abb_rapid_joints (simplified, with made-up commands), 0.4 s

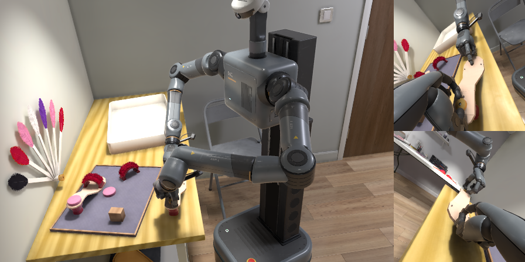R joints 30 70 -75 113 -57 0 110, 421 -58 -9, 18 31 -93, 49 79 36, 0, tips 35 77 94, 30 110 120, 6 40 65, -13 38 59. L joints 39 63 -47 110 94 -61 -41, 515 146 53, -1 2 -100, -10 99 2, 9, tips 17 -27 108, 25 -62 109, 6 -44 65, -13 -42 57. Torso joints 631. Base. Camera 746 965 815, -35 -80 -50, -90 44 -8
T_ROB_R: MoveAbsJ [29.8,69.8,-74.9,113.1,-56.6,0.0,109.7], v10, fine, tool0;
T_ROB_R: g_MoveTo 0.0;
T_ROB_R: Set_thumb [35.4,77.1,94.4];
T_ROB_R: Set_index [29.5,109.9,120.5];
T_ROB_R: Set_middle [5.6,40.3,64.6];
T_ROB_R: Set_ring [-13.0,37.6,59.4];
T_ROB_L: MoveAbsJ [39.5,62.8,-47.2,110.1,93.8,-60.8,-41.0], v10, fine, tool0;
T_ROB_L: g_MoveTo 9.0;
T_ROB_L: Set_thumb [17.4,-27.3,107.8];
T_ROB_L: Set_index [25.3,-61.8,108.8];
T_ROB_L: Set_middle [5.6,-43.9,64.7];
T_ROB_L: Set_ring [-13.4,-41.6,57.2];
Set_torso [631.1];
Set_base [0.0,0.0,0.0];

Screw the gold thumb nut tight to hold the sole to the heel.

T_ROB_R: MoveAbsJ [31.4,70.0,-76.8,112.8,-56.5,-0.2,110.2], v20, fine, tool0;
T_ROB_R: Set_thumb [35.9,77.1,94.4];
T_ROB_R: Set_index [29.6,102.5,123.4];
T_ROB_R: Set_middle [5.6,40.0,64.6];
T_ROB_R: Set_ring [-12.8,37.2,59.7];
T_ROB_L: MoveAbsJ [50.9,49.7,-50.2,91.7,106.3,-90.6,-85.2], v200, fine, tool0;
T_ROB_L: g_MoveTo 0.0;
T_ROB_L: Set_thumb [17.7,-31.0,105.2];
T_ROB_L: Set_index [24.8,-54.2,105.0];
T_ROB_L: Set_middle [5.6,-44.4,64.0];
T_ROB_L: Set_ring [-13.3,-42.0,56.8];
